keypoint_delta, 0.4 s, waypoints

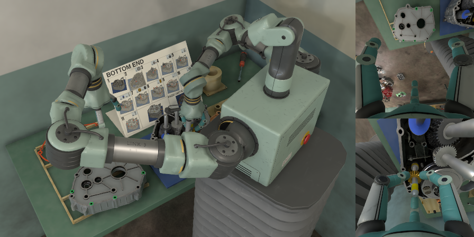R 56 1123 1080, 0 100 0, 30 0 96, 24, tips 0 -20 146, 17 10 146, -18 10 146. L -242 894 891, 0 100 0, 65 0 76, 142, tips 0 82 147, 71 -41 147, -71 -41 147. Base. Camera 1295, 0 70 71, 100 0 0

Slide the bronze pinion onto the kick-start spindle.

R500541499504499515496499486t500506497i491495496m509495496 L500500500500500500500500500 B500500500
